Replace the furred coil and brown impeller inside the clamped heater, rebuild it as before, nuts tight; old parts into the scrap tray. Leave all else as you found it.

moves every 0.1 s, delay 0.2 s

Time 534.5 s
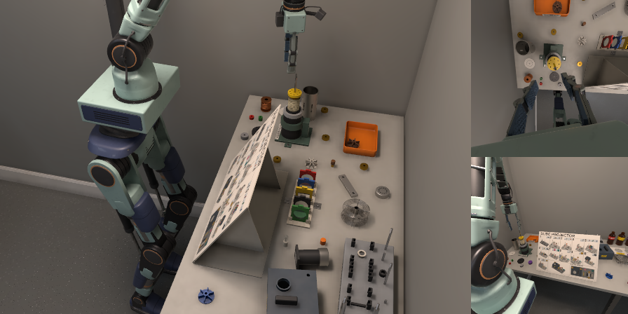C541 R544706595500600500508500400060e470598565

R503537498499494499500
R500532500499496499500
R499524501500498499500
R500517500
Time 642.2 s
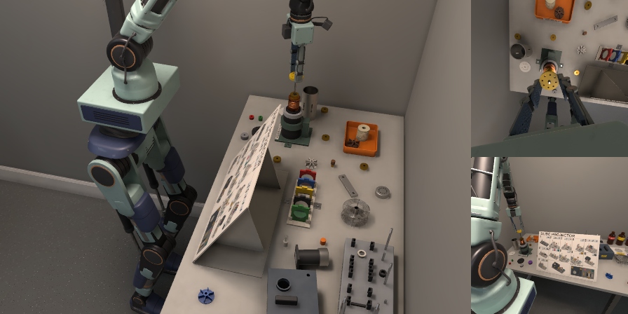C541 R548712592500600500518500402042e476602562

hold
R499505501
R499505499
R499505498
hold
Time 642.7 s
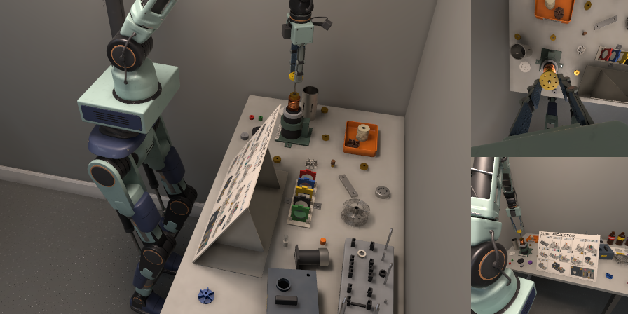C541 R548712592501600500518500402042e476602563

hold
R500505500
R501505502
R502505503
hold
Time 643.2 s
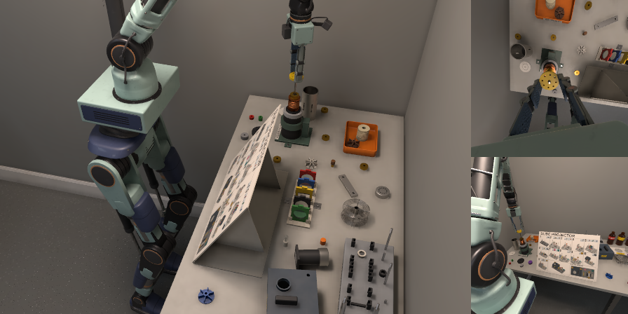C541 R548712592500600500518500402042e476602562

hold
R501505501
R500505499
R500505498
hold
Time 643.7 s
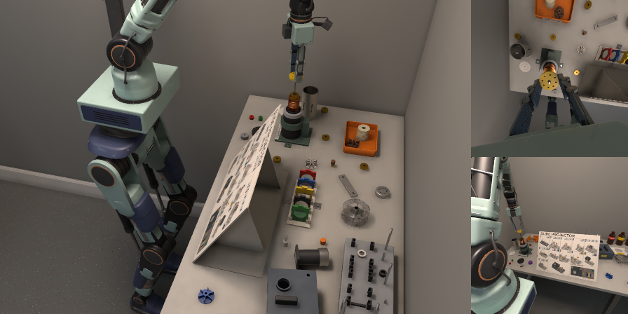C541 R548712592500600500518500402042e476602562

R500505498
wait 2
R499505500
R499505502
hold
R498505503
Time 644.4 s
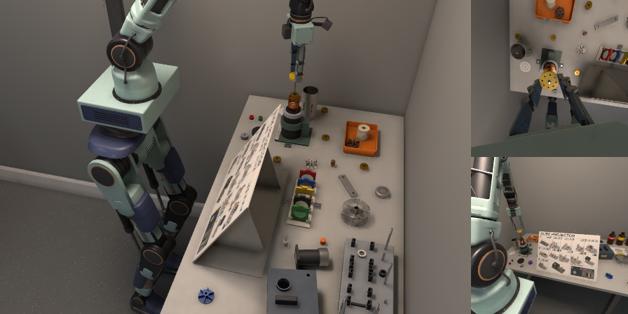C541 R548712592501600500518500402042e476602562

hold
hold
R500505501
R502505500
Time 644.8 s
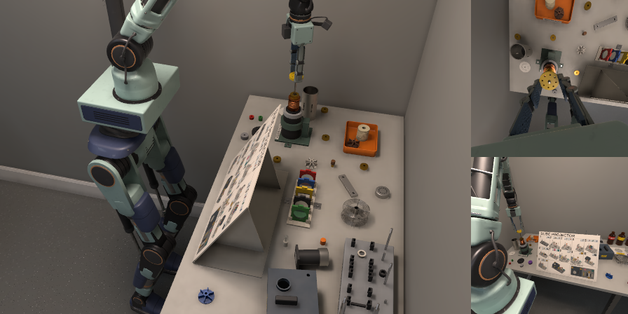C541 R548712592501600499518499402042e475602563

R503505500
hold
R503505500
hold
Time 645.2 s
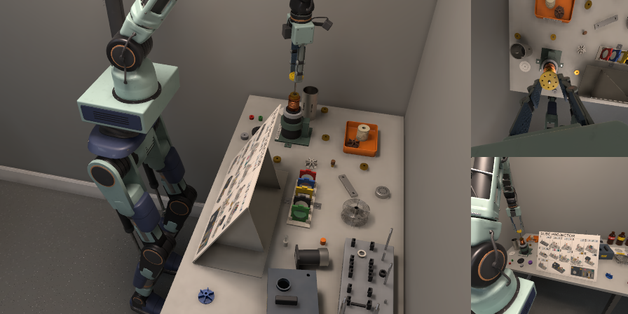C541 R548712592500600500518500402042e476603562

hold
R501504500
R499504500
R498504499
hold
R498504499
hold
